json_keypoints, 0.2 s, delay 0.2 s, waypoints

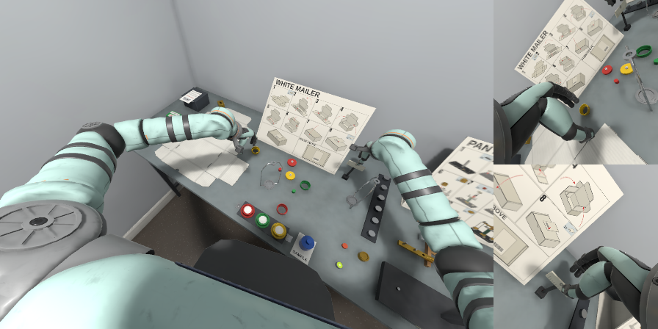R 590 -274 134, 0 0 -100, 96 -29 0, 25, tips 13 20 104, 18 58 105, 4 58 105. L 506 156 157, 0 0 -100, -89 45 0, 53, tips 13 -6 104, 17 -72 105, 3 -72 105. Base. Head 17 52. Camera 94 22 656, 55 18 -82, 29 -96 -2
{"right": {"points": [590.0, -274.7, 253.7, 568.8, -267.9, 133.6, 612.0, -280.9, 133.7], "thumb": [12.7, 20.5, 104.5], "index": [17.7, 58.3, 105.3], "middle": [3.8, 58.2, 105.2]}, "left": {"points": [506.0, 155.6, 277.1, 473.8, 172.4, 157.0, 538.8, 139.4, 157.1], "thumb": [12.5, -6.5, 104.4], "index": [17.5, -71.6, 105.3], "middle": [3.1, -72.3, 105.2]}, "base": [0.0, 0.0, 0.000], "head": [0.299, 0.901]}

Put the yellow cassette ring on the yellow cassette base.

{"right": {"points": [588.6, -273.3, 238.0, 567.2, -266.4, 118.0, 610.8, -279.5, 118.1], "thumb": [12.7, 19.9, 104.4], "index": [17.7, 58.4, 105.3], "middle": [3.7, 59.0, 105.2]}, "left": {"points": [505.9, 156.5, 276.9, 473.6, 173.4, 156.9, 538.9, 140.3, 157.0], "thumb": [13.0, -6.0, 104.3], "index": [17.4, -71.8, 105.3], "middle": [3.2, -72.6, 105.2]}, "base": [0.5, 0.6, 0.000]}
